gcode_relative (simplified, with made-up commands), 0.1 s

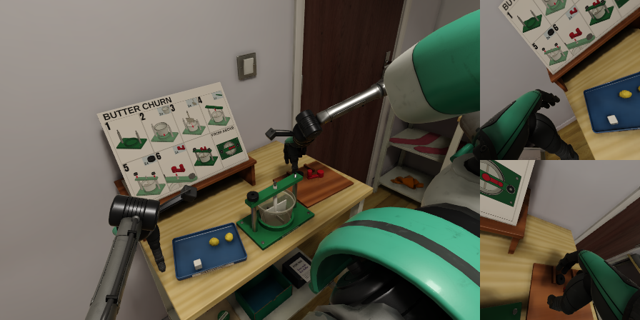R 555 -159 96, 0 0 -100, 85 -52 0, 50, tips 15 14 125, 23 79 125, 6 80 125, -10 40 66, -21 39 59. L 491 357 125, 0 0 -100, -100 -1 0, 96, tips 15 12 123, 21 -106 124, 4 -106 125, -13 -107 122, -28 -104 102. Base. Camera 16 407 601, 71 -47 -52, -59 -80 -8

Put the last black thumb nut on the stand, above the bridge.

T1 G91 G1 X4.8 Y-14.0 Z-12.2 A0.2 B0.1 C3.3 S50.0
